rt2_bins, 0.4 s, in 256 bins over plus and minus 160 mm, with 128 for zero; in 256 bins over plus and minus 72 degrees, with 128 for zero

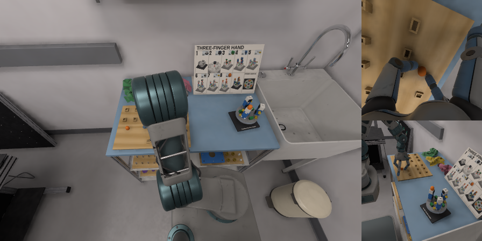R 377 237 27, 0 -1 -100, -91 43 0, 32, tips 0 -25 158, 124 0 138, 0 26 157, -124 0 138. Base. Head -2 57. Camera 10 161 730, 55 -2 -83, -3 -100 0

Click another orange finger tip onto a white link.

0 128 128 128 128 128 128 223 128 134 128 128 128 128 128 123 128 128 128 128 128 128 128 128 128
